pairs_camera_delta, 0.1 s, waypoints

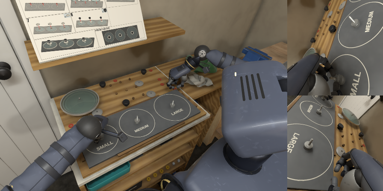R 165 -37 953, -5 73 68, -98 10 -18, 3, tips 17 33 107, 19 60 108, 6 43 71, -10 41 63, -21 39 57. L -179 163 731, -26 69 68, -15 67 -73, 6, tips 18 -32 107, 18 -60 108, 7 -45 63, -10 -42 56, -22 -42 51. Base. Camera 671, 5 -73 -68

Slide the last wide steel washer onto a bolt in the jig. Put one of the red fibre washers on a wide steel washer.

R: position x=+9 y=-23 z=+34 rotation rx=+0.5 ry=-0.4 rz=+0.0 grip=+13 thumb thumb_x=+0 thumb_y=-9 thumb_z=+0 index index_x=-2 index_y=+9 index_z=+0 middle middle_x=+0 middle_y=+0 middle_z=+3 ring ring_x=+0 ring_y=+1 ring_z=+2 little little_x=+0 little_y=+0 little_z=+2 | L: position x=+0 y=+3 z=+3 rotation rx=-0.2 ry=+0.8 rz=+0.1 grip=+2 thumb thumb_x=+0 thumb_y=+2 thumb_z=+1 index index_x=+0 index_y=-1 index_z=+0 middle middle_x=+0 middle_y=+0 middle_z=+0 ring ring_x=+0 ring_y=+1 ring_z=+0 little little_x=+1 little_y=+1 little_z=+1
